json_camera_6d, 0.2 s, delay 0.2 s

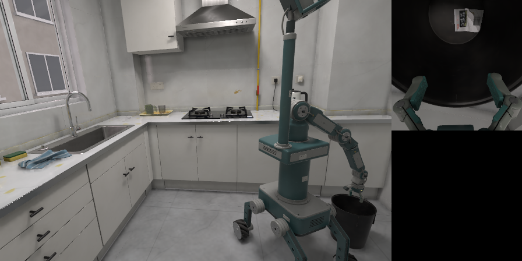R 1128 484 1447, 6 96 27, -21 -25 94, 70. Base. Camera 1236, -5 -96 -26
{"arm": {"position": [1.128, 0.484, 1.447], "rotation": [-0.975, 0.115, -0.189, -0.213, -0.251, 0.944], "gripper": 0.070}, "base": [0.000, 0.000, 0.000]}

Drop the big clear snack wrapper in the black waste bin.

{"arm": {"position": [1.127, 0.478, 1.447], "rotation": [-0.974, 0.115, -0.194, -0.217, -0.251, 0.943], "gripper": 0.070}, "base": [0.000, 0.000, 0.000]}
